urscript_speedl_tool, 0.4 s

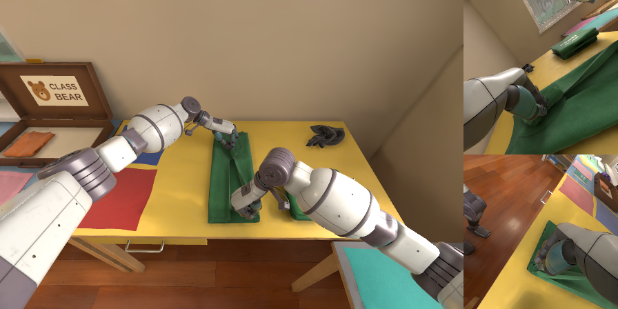R 69 655 307, 26 97 0, -97 26 1, 0, tips 18 53 152, 31 61 154, 6 61 152. L -8 645 639, 26 96 0, -96 26 0, 0, tips 22 -49 154, 31 -66 156, 4 -59 153. Base. Head 0 48. Camera 1424, 0 74 67, 100 0 0

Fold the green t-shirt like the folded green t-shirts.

speedl(in_tool([-0.002, 0.001, -0.001, 0.00, 0.00, 0.00]), a=5) # right
rq_move(255) # right
set_thumb([0.000, 0.000, 0.000]) # right
set_index([0.000, 0.000, 0.000]) # right
set_middle([0.000, 0.000, 0.000]) # right
speedl(in_tool([0.000, 0.023, -0.004, 0.00, 0.00, 0.00]), a=5) # left
rq_move(255) # left
set_thumb([0.000, 0.000, 0.000]) # left
set_index([0.000, 0.000, 0.000]) # left
set_middle([0.000, 0.000, 0.000]) # left
set_base([0.000, 0.000, 0.000])
set_head([0.00, 0.00])
